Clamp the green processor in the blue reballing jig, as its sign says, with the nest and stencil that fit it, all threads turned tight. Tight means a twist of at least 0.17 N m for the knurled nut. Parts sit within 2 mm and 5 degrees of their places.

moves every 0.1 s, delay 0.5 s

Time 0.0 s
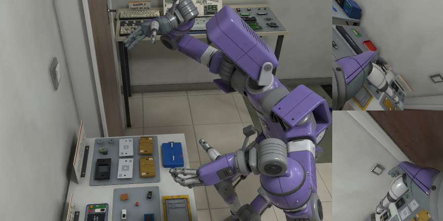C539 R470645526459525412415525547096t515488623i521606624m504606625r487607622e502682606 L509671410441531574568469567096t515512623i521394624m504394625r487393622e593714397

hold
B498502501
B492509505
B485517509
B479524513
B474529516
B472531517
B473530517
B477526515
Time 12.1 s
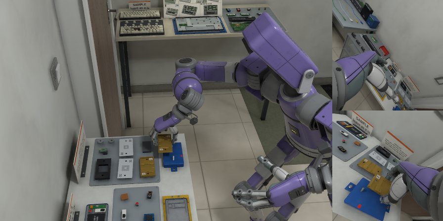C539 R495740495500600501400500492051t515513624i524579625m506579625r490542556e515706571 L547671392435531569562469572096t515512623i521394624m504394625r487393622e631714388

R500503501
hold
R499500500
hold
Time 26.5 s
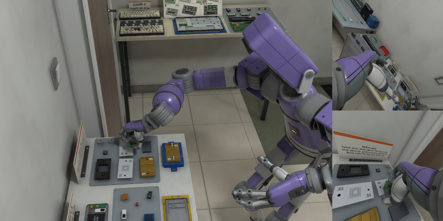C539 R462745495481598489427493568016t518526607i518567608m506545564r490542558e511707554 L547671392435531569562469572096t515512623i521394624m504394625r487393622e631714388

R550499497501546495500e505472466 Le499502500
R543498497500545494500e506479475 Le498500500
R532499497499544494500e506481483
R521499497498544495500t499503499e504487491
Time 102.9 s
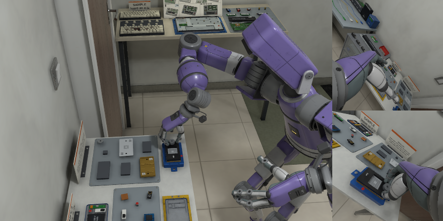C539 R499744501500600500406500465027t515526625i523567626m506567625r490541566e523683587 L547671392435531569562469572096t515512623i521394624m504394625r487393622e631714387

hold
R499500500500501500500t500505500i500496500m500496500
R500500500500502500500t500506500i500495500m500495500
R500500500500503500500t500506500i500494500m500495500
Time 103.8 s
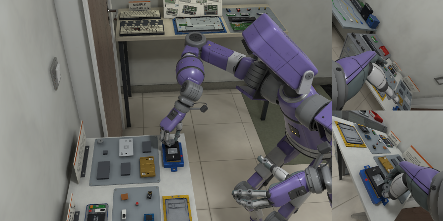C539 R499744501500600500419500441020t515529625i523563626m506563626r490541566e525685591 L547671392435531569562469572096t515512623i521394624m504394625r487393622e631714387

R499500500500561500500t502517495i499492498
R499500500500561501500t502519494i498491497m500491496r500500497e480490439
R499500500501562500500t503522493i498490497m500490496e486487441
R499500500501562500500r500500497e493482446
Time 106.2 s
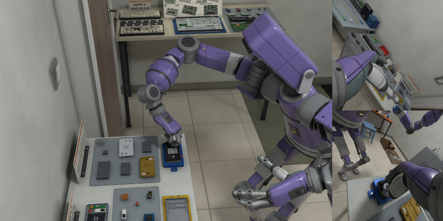C539 R499744502500600501560501420016t515531624i524561625m506562625r490543556e520681582 L547671392435531569562469572096t515512623i521394624m504394625r487393622e631714388

R500500499500498500500t502519494i499491497m500492496
R500500499500494500500t501508498i499496499m500496499e497504497
R500500499500486500500t500499500i500501500m500501500
R500500499500476500500
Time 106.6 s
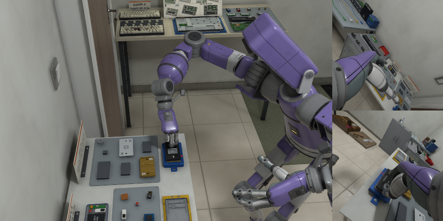C539 R499744502500600500519500402016t515531624i524561625m506561625r490543556e524682589 L547671393435531569562469572096t515512623i521394624m504394625r487393622e631714388

R500500500501461500500t499499500i500502500m500502500
R499500500501448500500t499499500i500502500m500503500
R499500499500442499500t499497500i500504500m500504500
R500500499500442499500
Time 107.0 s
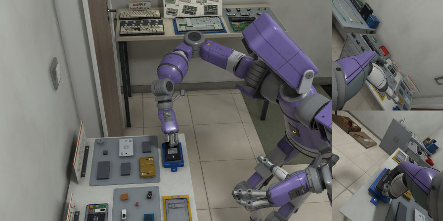C539 R499744502500600500525500403017t516530625i524561625m506562625r490543556e523683588 L547671392435531569562469572096t515512623i521394624m504394625r487393622e631714388

R501500500500440500500r500500501e485496449
R500500500501442500500r500499505
R499500500501441500500e493494455
R499501500501442501500r500499505
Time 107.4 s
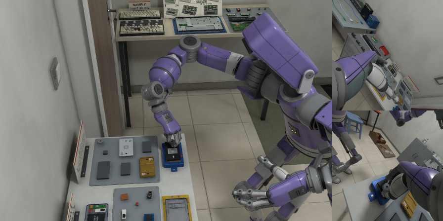C539 R499744501499600500576501435022t515528625i524564625m506565625r490543556e515683573 L547671392435531569562469572096t515512623i521394624m504394625r487393622e631714388

R500500500500440501500t500501500r500499505e500488472
R500500500501441501500r500499505e503480477
R500499500501440500500e504479483
R500500500501442500500
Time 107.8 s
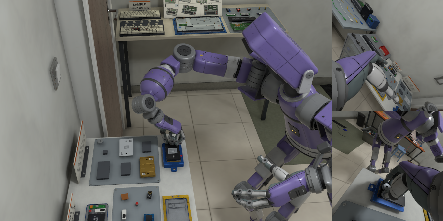C539 R499744501500600499599500515027t515526625i524567625m506567625r490542559e510682553 L547671392435531569562469572096t515512623i521394624m504394625r487393622e631714388

R500500500500442500500e503488503
R500500500500442500500
R500499500500442500500e504488518
R500500500500441500500
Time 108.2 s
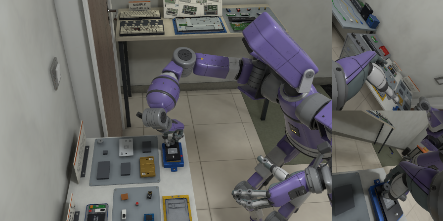C539 R499744501500600500552500585026t515526625i524567625m506567625r490541565e511676543 L547671392435531569562469572096t515512623i521394624m504394625r487393622e631714388

R500500500500442500500
R500500500500446500500e505506541
R501500500500466500500
R500500500500488500500
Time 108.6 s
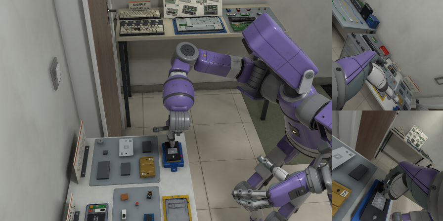C539 R499744501500600500469500595026t515526625i524567625m506567625r490541566e512671547 L547671392435531569562469572096t515512623i521394624m504394625r487393622e631714388

R500500500500498500500
hold
R500500500
Rt500504500i500497500m500497500
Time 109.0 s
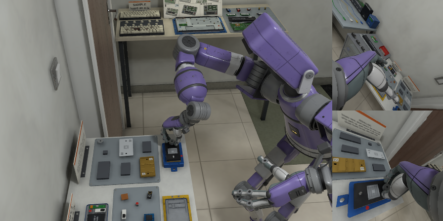C539 R499744501500600500410500544026t515526625i524567625m506567625r490541566e514672561 L547671392435531569562469572096t515512623i521394624m504394625r487393622e631714388

R500500500500501500500t500506500i500495500m500495500
R500500500500502500500t500506500i500494500m500495500
R499500500500503500500t500500499i500494500m500495500
R499500500500506500500t500506498i500498499m500498499
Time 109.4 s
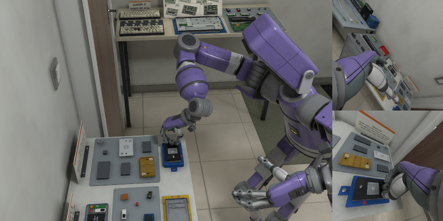C539 R499744501500600500408500540026t515526625i524567625m506567625r490541566e514672562 L547671392435531569562469572096t515512623i521394624m504394625r487393622e631714387

R500500500500513500500t501515496i499495498m500495497r500500498
R500500500500522500500t503523493i498493497m500492496r500500497
R500500500500538500500t503524492i498491497m499490496
R499500501500551500500t504523492r500500497
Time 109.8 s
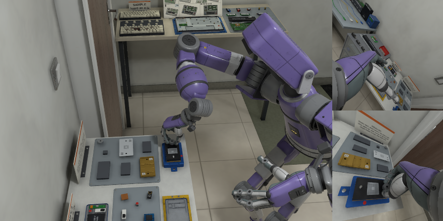C539 R499744501500600500409500542019t515529625i524563626m506564626r490541566e514672561 L547671392435531569562469572096t515512623i521394624m504394625r487393622e631714388

R499500501500558500500i498491497r500500497e497500468
R500500501501559500500e499498473
R500500501500559500500r500501497
R500500500500558500500e498508492
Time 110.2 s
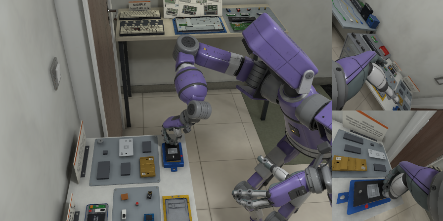C539 R499744501500600500422500563016t514531624i524561625m506562625r490541563e512672554 L547671392435531569562469572096t515512623i521394624m504394625r487393622e631714387

R500500500500558500500
R501500500500559500500i499490497r500501497
R501500500500557500500
R501500500500558500500
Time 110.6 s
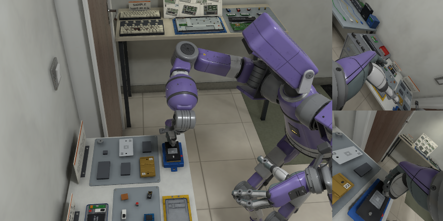C539 R499744501500600500495500600016t514531624i523562625m505562625r490541560e511674544 L547671392435531569562469572096t515512623i521394624m504394625r487393622e631714388

R500500500500559500500
R501500500500559500500
R501500500500558500500
R501500500499559500500e513499550
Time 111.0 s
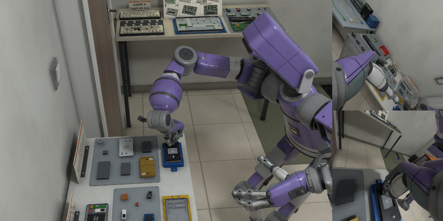C539 R499744501500600500572500570016t514532624i524562625m505562625r490542557e510678546 L547671392435531569562469572096t515512623i521394624m504394625r487393622e631714388

R501500500499559501500
R501500499500559500500
R500500499500558500500e523511549
R500499498499554500500t509522493
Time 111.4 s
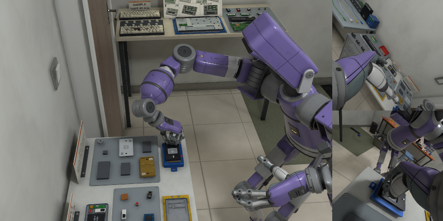C539 R499744502500600501600500490015t514532624i525561625m505562625r490543556e512681562 L547671392435531569562469572096t515512623i521394624m504394625r487393622e631714388

R500499498498536500500
R500499498499515500500
Rt513522493m500490496
hold
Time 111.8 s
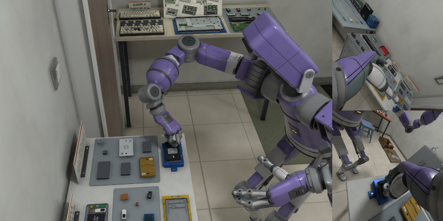C539 R499744502500600501558501419015t511532624i524560625m505562625r490543556e520682582 L547671393435531569562469572096t515512623i521394624m504394625r487393622e631714388

Rt512518494i498493497m500493496
R500499499t504507498i499497499m500498499
Rt499500500i500499500m500502501
R501498500t499499500i500501500m500503501e500503501
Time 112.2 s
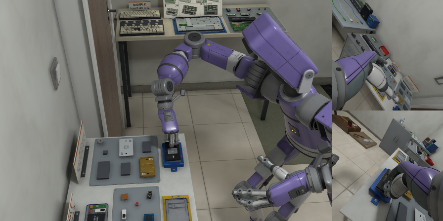C539 R499744502500600500520500402014t508532624i525560625m505561625r490543556e524683589 L547671393435531569562469572096t515512623i521394624m504394625r487393622e631714388

R501497500t500499500i500502500m500503500e500507502
R500494500t500499500i500502500m500503500e500502500
R500491500t501496500i500505500m500505500r500500501e500499500
R500489500500498500500t504492500i500509500m500509500r500499505e500497499
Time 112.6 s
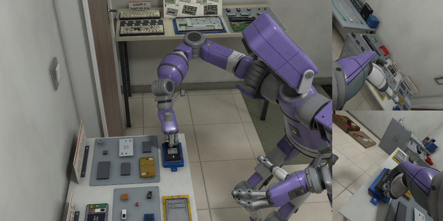C539 R499744501500600500520500402015t509531624i525561625m505560624r490543556e524683589 L547671392435531569562469572096t515512623i521394624m504394625r487393622e631714388

R500490500500495500500t505493500i499508500m501507500r501497506
R499492500500484500500t505496500r500498507
R499495500500471500500t503499500r500499505
R500498500501459500500r500500504
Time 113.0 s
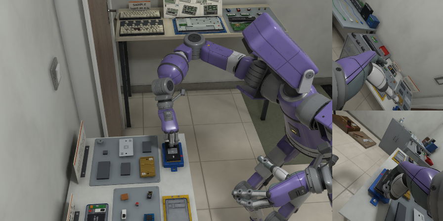C539 R499742501500600500520500402020t508528624i525563625m505564625r490543556e524684589 L547671392435531569562469572096t515512623i521394624m504394625r487393622e631714388

R500499500501452500500
R500500500500449500500
R500501500500447499500t501501500e483496455
R499501500501449500500e486493454
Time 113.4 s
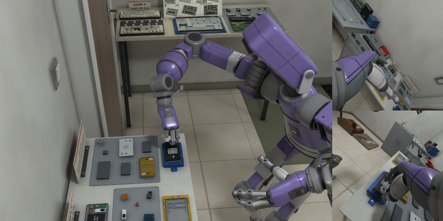C539 R499738501500600500536500407036t514521624i524572625m506572625r490540563e522683586 L547671392435531569562469572096t515512623i521394624m504394625r487393622e631714388

R497500500501449500500
R492500501501448500500e492496456
R484500502500447500500e495493457
R473501503500448501500e499488459
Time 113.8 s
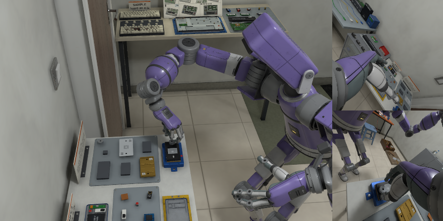C539 R499738502500600499588500452036t514521624i524572625m506572625r490540566e514682568 L547671392435531569562469572096t515512623i521394624m504394625r487393622e631714388

R464500505501448501500e502486462
R458500506501448501500e504486468
R455499506500448502500e504487478
R453500507500448502500e503490488
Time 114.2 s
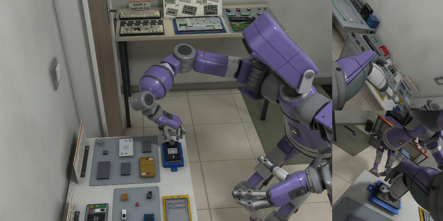C539 R497738502501600499597499525035t515522624i524572625m506572625r490540566e510680550 L547671392435531569562469572096t515512623i521394624m504394625r487393622e631714388

R453499507500448502500e501493499
R452500507500446502500e500496512
R452500507500447502500e499498520
R453500507500448502500e499499525
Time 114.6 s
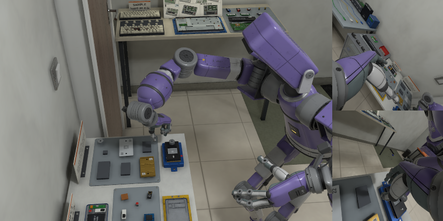C539 R482738503502600499553500585035t515522624i524572625m506572625r490540566e511675537 L547671392435531569562469572096t515512623i521394624m504394625r487393622e631714388

R453499506499447502500e498506533
R454500506499448501500
R453501507499448501500
R454504507499447502500
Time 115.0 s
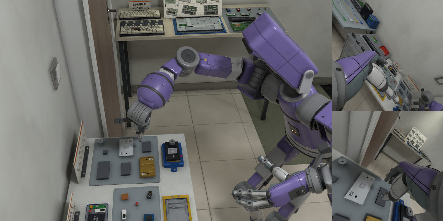C539 R462738506502600500480501598035t515522624i524572625m506572625r490540566e511673540 L547671392435531569562469572096t515512623i521394624m504394625r487393622e631714388

R458506506499449502500
R464509506499455502500
R472511504498463502500
R482512503498476502500
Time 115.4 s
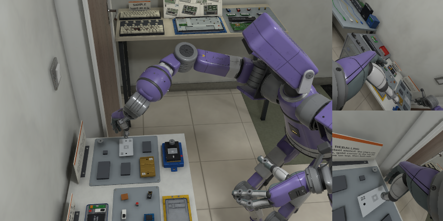C539 R443738508502600500418502558035t515522624i524572625m506572625r490540566e511676552 L547671392435531569562469572096t515512623i521394624m504394625r487393622e631714388

R491512502499488502500
R497510501
R499507500
R499504500
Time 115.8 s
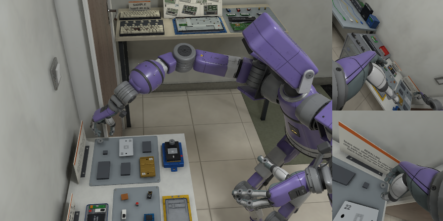C539 R427742511502600501400502493035t515522624i524572625m506572625r490540566e511684557 L547671392435531569562469572096t515512623i521394624m504394625r487393622e631714388

hold
hold
R500503500
R500506500
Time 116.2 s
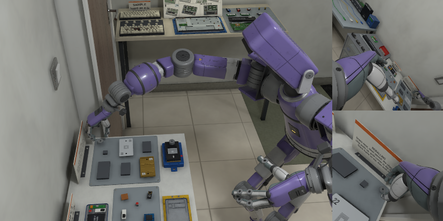C539 R424746511500600500403500476035t515522624i524572625m506572625r490540566e510687557 L547671392435531569562469572096t515512623i521394624m504394625r487393622e631714388

R500508500
R500509500
R500508500
R500506499
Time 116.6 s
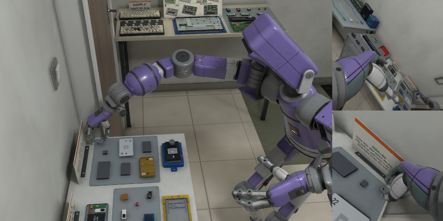C539 R424747511500600500403500476035t515522624i524572625m506572625r490540566e510688557 L547671392435531569562469572096t515512623i521394624m504394625r487393622e631714388

R501504499
R501503500
R500502501
hold
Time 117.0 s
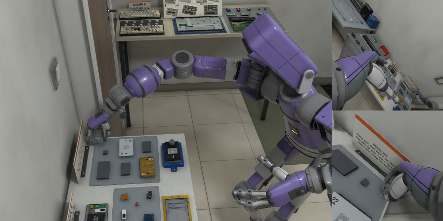C539 R424751511500600500403500477035t515522624i524572625m506572625r490540566e510689557 L547671392435531569562469572096t515512623i521394624m504394625r487393622e631714388

hold
hold
Rt500505500i500495500m500495500
hold
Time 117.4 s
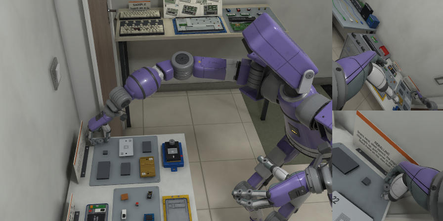C539 R424752511500600500403500477035t515522624i524572625m506572625r490540566e510690557 L547671392435531569562469572096t515512623i521394624m504394625r487393622e631714388

Ri500495500m500495500
Rt500504500i500495500m500495500
Rt500504500i500495500m500495500
Rt500504500i500495500m500495500
Rt500504500i500495500m500495500
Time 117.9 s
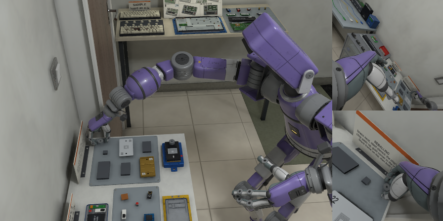C539 R424752511500600500403500477028t515525624i524568625m506568625r490540566e510690557 L547671392435531569562469572096t515512623i521394624m504394625r487393622e631714388

Rt500502499i500499499m500499499
Rt500509497i499497498m500497498r500500498
Rt501516495i498494498m499494497r500500497
Rt501517495i498492498m499493497r500500497
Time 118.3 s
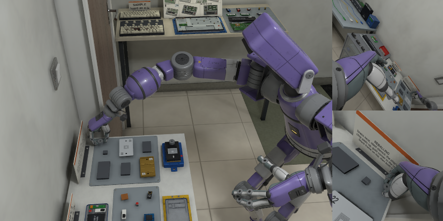C539 R424752511500600500403500477019t515529625i524563626m506563625r490540566e510690557 L547671392435531569562469572096t515512623i521394624m504394625r487393622e631714388

Rm500492497r500500497
R500499500i499491497m500492497r500500497
R500497500r500500497
R500494500r500500497
